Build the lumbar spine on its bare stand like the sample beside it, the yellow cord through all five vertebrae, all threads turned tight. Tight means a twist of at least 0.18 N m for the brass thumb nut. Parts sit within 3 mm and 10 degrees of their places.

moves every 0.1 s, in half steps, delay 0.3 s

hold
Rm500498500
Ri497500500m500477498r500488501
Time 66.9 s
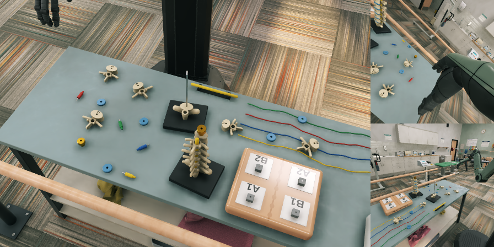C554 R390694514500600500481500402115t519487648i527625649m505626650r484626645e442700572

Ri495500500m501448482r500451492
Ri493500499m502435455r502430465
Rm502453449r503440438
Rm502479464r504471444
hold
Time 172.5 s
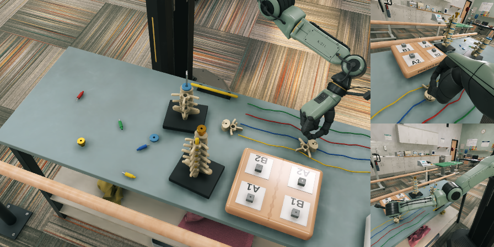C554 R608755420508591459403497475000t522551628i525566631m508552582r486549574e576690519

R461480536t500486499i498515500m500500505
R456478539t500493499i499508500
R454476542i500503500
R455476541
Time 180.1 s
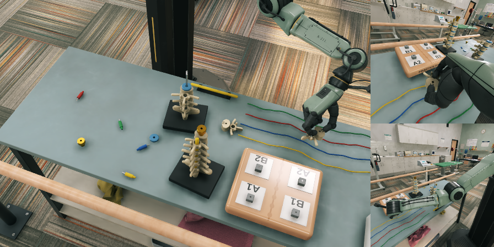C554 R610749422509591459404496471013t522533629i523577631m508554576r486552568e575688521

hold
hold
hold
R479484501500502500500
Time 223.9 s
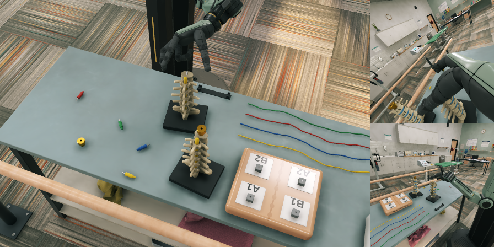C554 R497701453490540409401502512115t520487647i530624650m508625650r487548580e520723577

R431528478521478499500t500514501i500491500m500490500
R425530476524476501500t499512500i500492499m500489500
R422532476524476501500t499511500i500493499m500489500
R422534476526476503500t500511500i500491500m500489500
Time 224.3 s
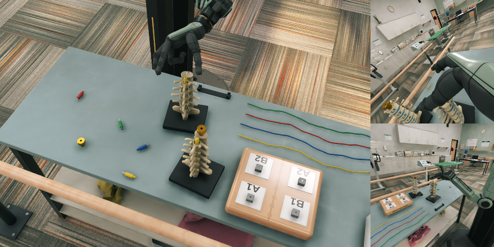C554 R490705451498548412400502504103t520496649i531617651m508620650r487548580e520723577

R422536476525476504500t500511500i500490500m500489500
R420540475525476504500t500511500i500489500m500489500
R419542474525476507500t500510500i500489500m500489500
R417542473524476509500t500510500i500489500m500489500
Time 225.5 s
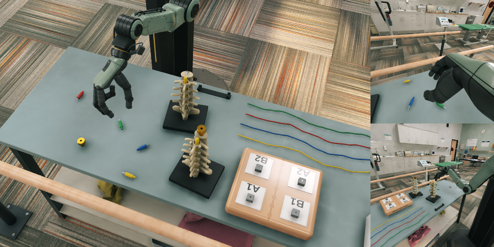C554 R440734435525588459413502450046t519524649i530588650m508589650r487549580e496714546

R438534482518474516500t500501500i500499500m500499500
R442530483516474518500t500504500i500497500m500497500r500500499
R447526486515474520500t500501500i500499500m500499500r500501500
R450524489515474520500t500504500i500498500m500499500r500500499
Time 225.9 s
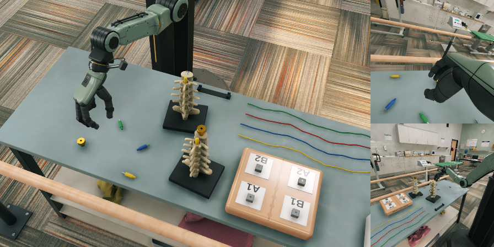C554 R425743431522595477425502434039t520528648i530585650m508586649r487548580e485706536

R453524488512474520500t500498500i500501500r500500501
R455526490511472519500
R461532492511476519500
R467532494508480516500
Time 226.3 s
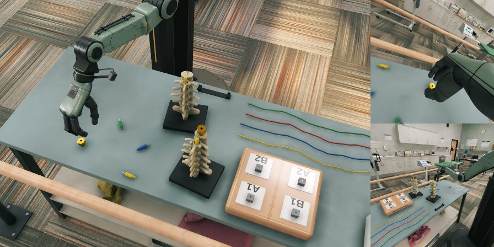C554 R413749428512599492440501420035t520530649i530584650m508585649r487549579e476696528

R481522498503488510500
R493506499
hold
hold
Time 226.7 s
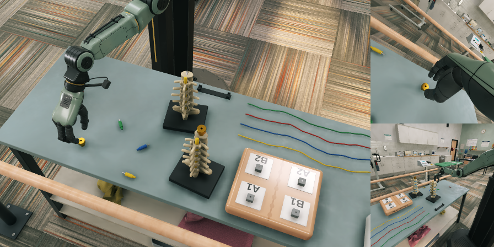C554 R405755427501600500454501411038t520528648i531585650m508585649r487549580e469686521

R503518500
R501538498
R501540498
R501530498
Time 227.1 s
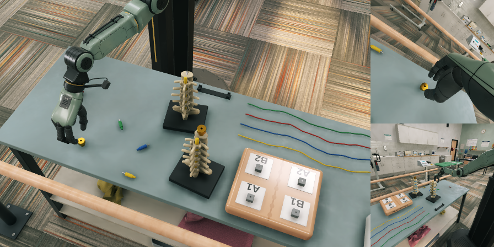C554 R404756427500600500455500411038t520528648i531585650m508585649r487549580e468686521

R500524500
R500518500
R499510502
hold
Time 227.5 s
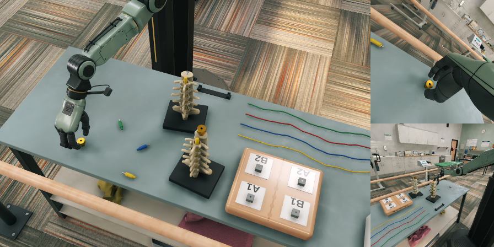C554 R405764427500600500455500411038t520528648i531585650m508585649r487549580e467683519

R500500500
hold
Rt500501500i500499500m500499500
Rt500505500i500496500m500496500
hold
Rt500504500i500496500m500496500
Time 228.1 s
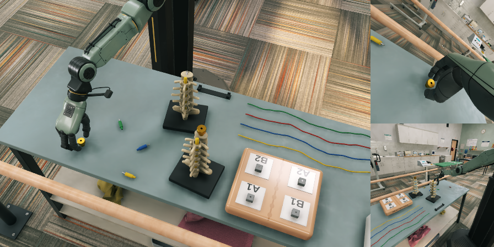C554 R404766427500600500455500411038t520528648i531585650m508585649r487549580e466681518

Rt500503500i500496500m500496500
Rt500503500i500496500m500496500
Rt500503500i500496500m500496500
Rt500504500i500496500m500496500
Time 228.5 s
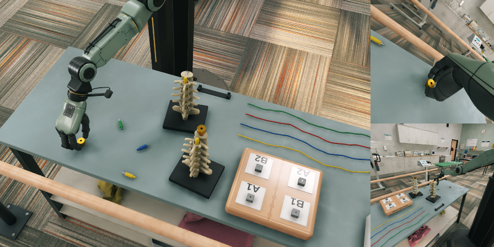C554 R404766427500600500455500411029t520532648i531580650m508580649r487549580e466681518

Ri500495500m500496500
Rt500499500i500501500m500496500
Rt500502500i500498500m501500500
Rt500509498i499496499m500498499r500500498
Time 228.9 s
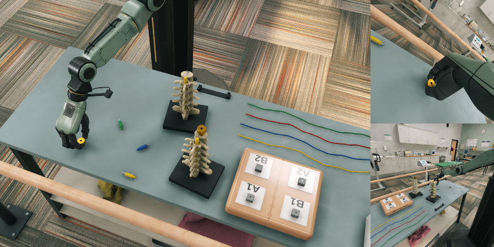C554 R404766427500600500455500411021t520535649i531576650m508575650r487549580e466681518

Rt501513496i499494498m500497498r500500496
Rt501510497i499495498
Rt501510497r500500496
Rr500500497
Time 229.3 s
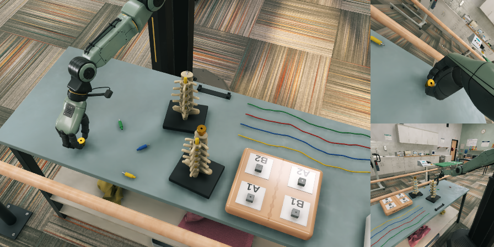C554 R404766427500600500455500411020t519536649i531575650m508574650r487549579e466681518

Ri499494499r500500497
Rt501509498r500501497
hold
R500498500r500501497
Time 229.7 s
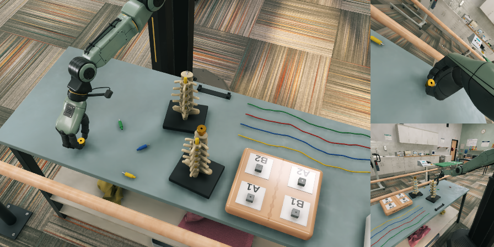C554 R405766427500600500455500411019t520537648i531576650m508574649r487549574e466681518

R500492500e500492497
R500482500r500501497e500480497
R500468500e500466497
R502456501e502462501
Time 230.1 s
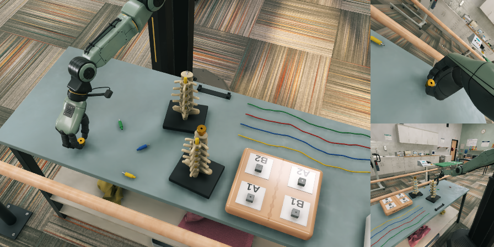C554 R404766427500600500455500411019t520537648i530576650m508574649r487550571e466681518

R500446500t502511497m500496498r500501499e505464504
R502446501t502513497i499493498m500495498e505468504
R502452501i499492497e502462501
R500456500t501514496m500495498e500456500
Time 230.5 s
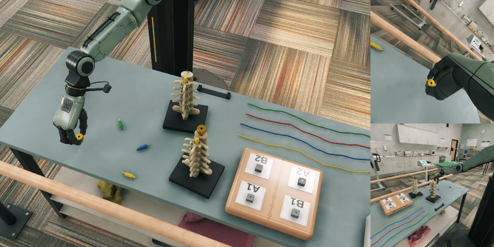C554 R404758426500600500455500411019t520537648i530576650m508574649r487551568e466675518

R500456500e498456499
R499458502e498456499
R499458502e500458500
R500458500e500458500
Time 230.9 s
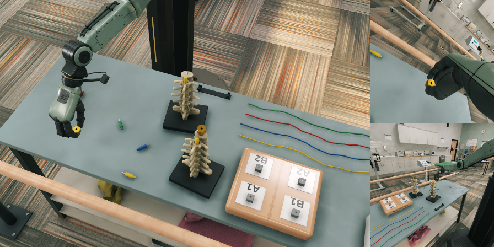C554 R405747426500600500455500411018t520537648i531575650m508574649r487552568e467666519

R502458501e501458498
R502456501e501456498
R500456500e500454497
R500462500e497450495
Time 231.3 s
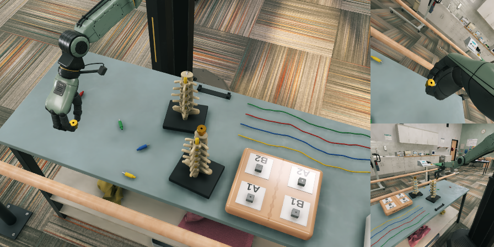C554 R404738427500600500455500411018t520537648i531576650m508574649r487552568e467657519

R500474500e495450493
R500486500e497470495
Re500494497
hold
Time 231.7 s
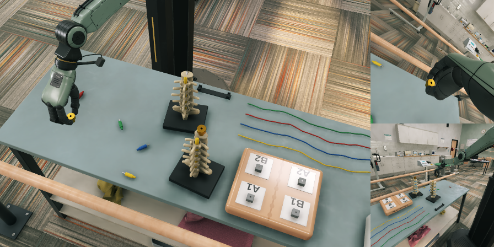C554 R404730426500600500455500411018t520537648i531576650m508574649r487552568e466647519

R500498500
hold
hold
R510492503502490501500
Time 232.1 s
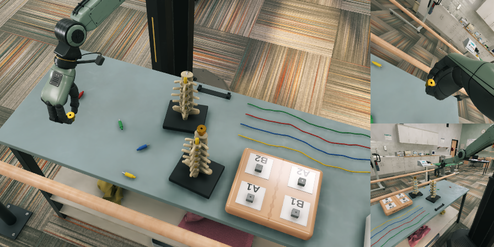C554 R404729426500600500455500411018t520537648i531576650m508574649r487552568e466643518

R525484507502476501500
R534482509500466500500
R535482510498464499500
R538484510500464497500
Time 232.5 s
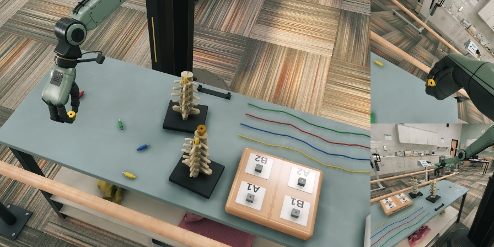C554 R406728427500600500460500409018t520537648i531576650m508574649r487552568e466644519

R538488510501462498500
R540486511501462498500
R546486513501464498500
R552488518500464497500
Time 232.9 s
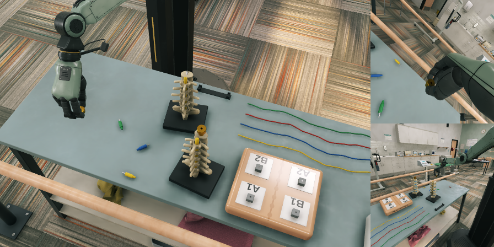C554 R414725429500600500486500401018t520537648i531576650m508574649r487552568e469651523

R558486520500464497500
R564486525501464498500
R570486527501462498500
R579488532501462498500
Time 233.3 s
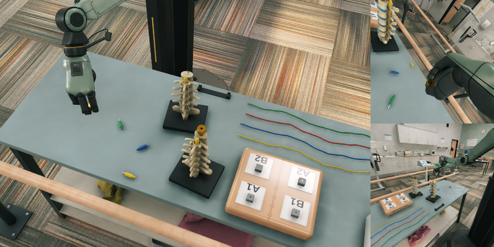C554 R424722432500600500514500401018t520537648i531576650m508574649r487552568e471654526

R587486535501464498500
R590484538501464498500
R591482536501464498500
R590480535501464498500
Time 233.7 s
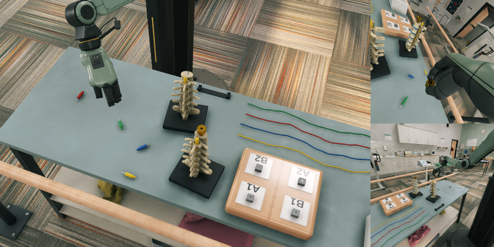C554 R440719439499600500540501409018t520537648i531576650m508574649r487552568e477661530

R588478531502462497500
R587474528502462497500
R586470527502464497500
R584468526501464498500
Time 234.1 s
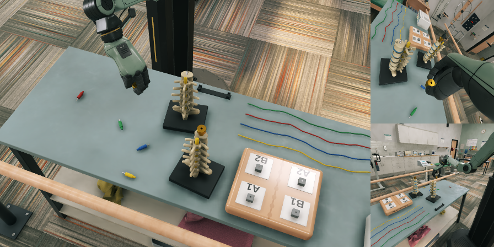C554 R460714447499600500564500423018t520537648i531576650m508574649r487552568e486669536

R581466523501464498500
R581466520502464497500
R581466520502464497500t502513496
R574476520501466498500
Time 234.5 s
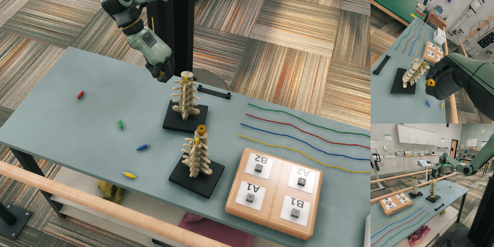C554 R478708453499600499583501444018t520537648i531576650m508574649r487552568e492672538

R564490515501470498500
R543498511503480500500
hold
hold
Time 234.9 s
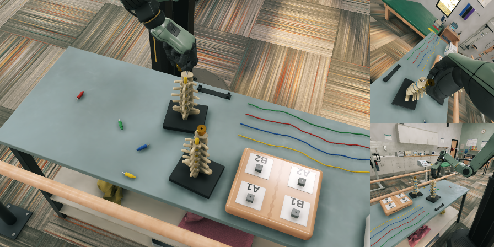C554 R494702458499600499594500467018t520537648i531576650m508574649r487552568e498673537

hold
R501506498500500497500
R501512498
R501514498
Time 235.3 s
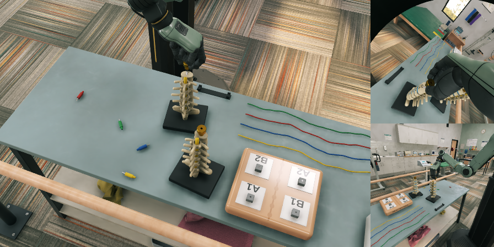C554 R498702458499600501596501473018t520537648i531576650m508574649r487552568e500673536

R500512500
R500512500
R500510500
R502510501
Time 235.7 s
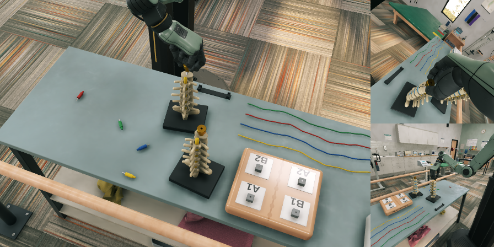C554 R498705458500600501596500473018t520537648i531576650m508574649r487552568e500673536

R502508501
hold
R500502500
R502500501
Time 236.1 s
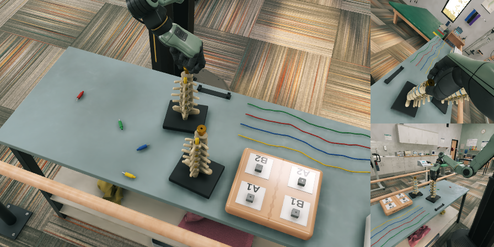C554 R498707458500600500596500473018t520537648i531576650m508574649r487552568e500673537

hold
R502500501500502500500
R502500501500516500500
R502500501500534500500t502512497i499493498m499496499
R502498501500558503500i499494498
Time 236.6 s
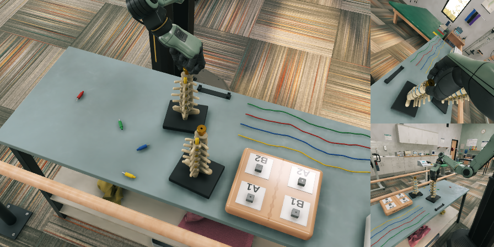C554 R498708458500600500596500472018t520537648i531575650m508573649r487552568e500674537

R502500501500578503500t502511497m499497499
R502500501499584502500m500497499
R502500501497584500500
R502500501497582500500
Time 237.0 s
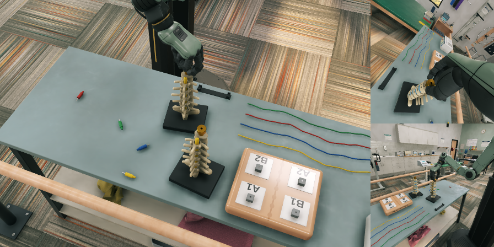C554 R498708458500600501582501442019t520537648i531575650m507573649r487552568e502677543

R502500501499578502500
R501500498499574502500
R501498498499570502500t502510498
R500498500499568502500
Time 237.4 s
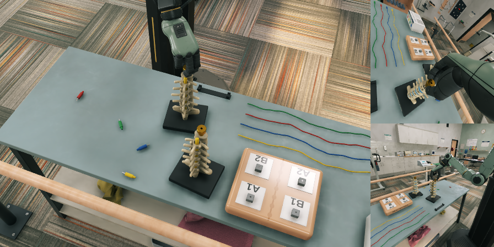C554 R498708458500600501532501405019t520537648i531575649m508574649r487552568e510683558

R501500498500568500500
R501500498500568500500
R500500500500568503500
R501500498500570503500
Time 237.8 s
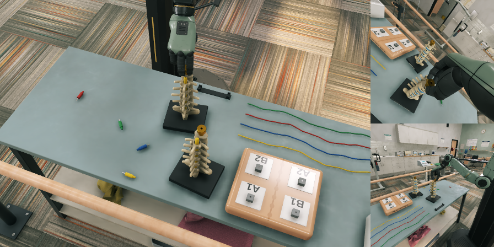C554 R498708458500600500479501402019t520536648i531575649m508574649r487552568e516685565

R501500498502570501500
R501500498500574500500
R498500499500578500500
R498500499502582501500
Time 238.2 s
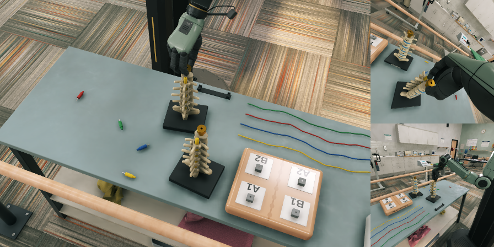C554 R498708458500600500433500426019t520536649i531575649m508573649r487552568e518684563

R500500497502584501500
R500498497502560501500
R498498499502526501500
hold
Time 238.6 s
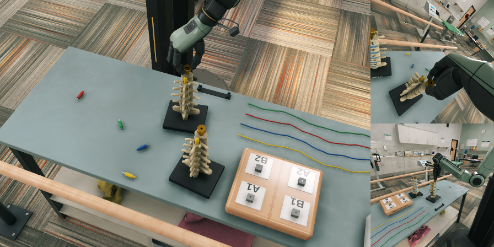C554 R498708458500600500403500477019t520536649i531575649m508573649r487552568e521682552

Rt503511497i500495499
Rt503510497i500496499
R498498499501490498500t501505499i500498500m500499500
R498496499501476498500t499500500i499500500m500501500
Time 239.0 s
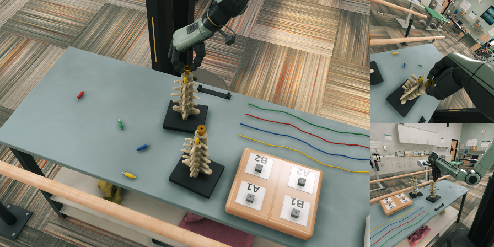C554 R498707458499600500400499497019t519536649i531575649m508573649r487552568e523679545

R498496499501452498500t499499500i499500500
R500498500500428500500i499501500m500501500
R500500503500418500500t500499500i500502500m500501500
R499500502498420499500t500498500i500503500m500502500
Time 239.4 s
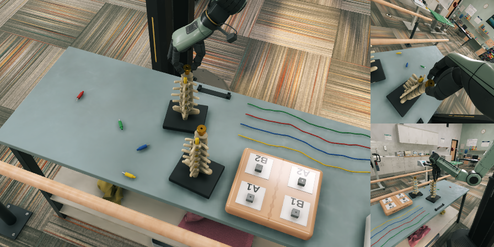C554 R498707458500600501401500484021t519535649i531575650m508574649r487552568e522680546

R500500500498424499500t500496500i500504500m500505500
R500500500498426499500t500496500i500502500m500504500
R500500500498428499500t500498500i500502500m500504500r500498504
R500500500498430499500r500497507
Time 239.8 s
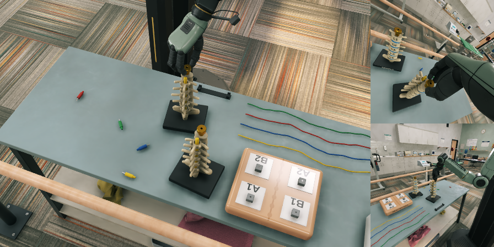C554 R498707458500600501427500432025t519533649i530578650m508576649r487552568e519683559

R500500500500430500500t500501500i500502500r500497508
R500500500501432498500r500499507
R500500500500432497500r500500505
R498500499500430497500
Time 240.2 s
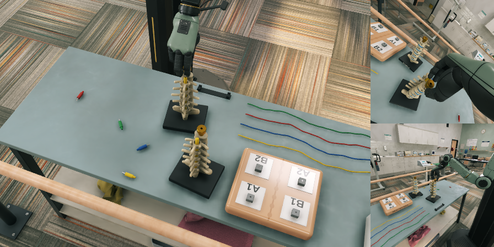C554 R498707458499600501473500404031t519530649i530580650m508581649r487549573e517685565

R499500502501428498500r500500502
R500500500501424498500
R500500500501420498500
R498500499501416498500
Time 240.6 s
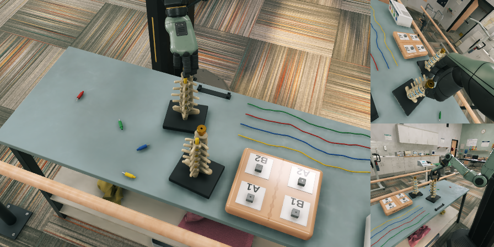C554 R498707458499600501526501403031t519531649i530581650m508581649r487549579e513684561

R500500500501412498500
R500500500501424498500
R500502500501444498500
R500502500501466498500
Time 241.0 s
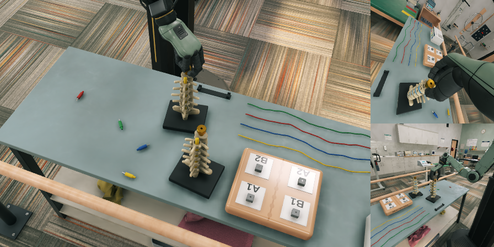C554 R498707458499600500578501437031t519531649i530581650m508581649r487548580e505680549

hold
R500500503
hold
hold
